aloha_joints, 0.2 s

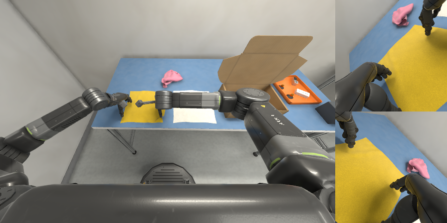R joints 71 14 -92 99 -148 79 -98, 463 47 835, 0 0 -100, 99 15 0, 90, tips 15 -7 124, 21 96 127, 4 100 125, -12 101 122, -27 98 106. L joints 40 58 -52 114 41 -62 38, 464 245 836, 0 0 -100, -97 24 0, 92, tips 15 6 125, 21 -100 125, 4 -101 126, -13 -101 121, -28 -100 104. Torso joints 295. Base. Head 0 54. Camera 83 2 1373, 55 0 -83, 0 -100 0
[0.692, 1.007, -0.908, 1.990, 0.720, -1.074, 0.664, 0.95, 0.015, 0.006, 0.125, 0.021, -0.100, 0.125, 0.004, -0.101, 0.126, -0.013, -0.101, 0.121, -0.028, -0.100, 0.104, 1.243, 0.250, -1.608, 1.733, -2.583, 1.383, -1.707, 0.94, 0.015, -0.007, 0.124, 0.021, 0.096, 0.127, 0.004, 0.100, 0.125, -0.012, 0.101, 0.122, -0.027, 0.098, 0.106, 0.295, 0.000, 0.000, 0.000, 0.000, 0.948]

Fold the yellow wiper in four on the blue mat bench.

[0.714, 0.974, -0.910, 1.945, 0.732, -1.079, 0.644, 0.95, 0.015, 0.006, 0.125, 0.021, -0.100, 0.126, 0.004, -0.101, 0.126, -0.012, -0.100, 0.122, -0.028, -0.100, 0.104, 1.249, 0.248, -1.605, 1.695, -2.573, 1.354, -1.730, 0.94, 0.014, -0.007, 0.124, 0.022, 0.101, 0.125, 0.004, 0.100, 0.125, -0.012, 0.101, 0.122, -0.028, 0.099, 0.105, 0.295, 0.000, 0.000, 0.000, 0.000, 0.946]
